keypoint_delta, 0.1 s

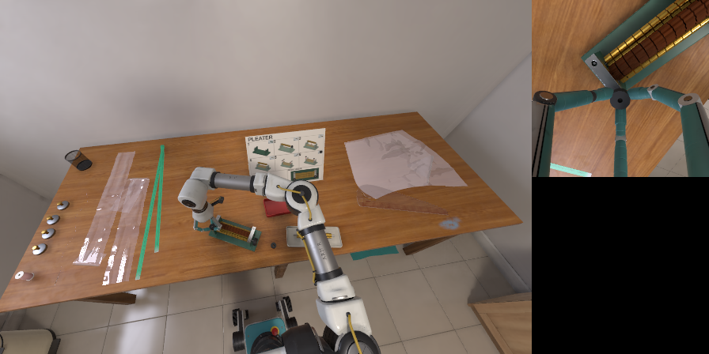R -245 865 334, 0 100 0, 8 0 -100, 19, tips 0 -16 198, 13 9 198, -13 8 198. Camera 1761, 0 82 58, 100 0 0

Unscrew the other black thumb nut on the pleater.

R500499501474500495525500507t500525491i471479485m531482485
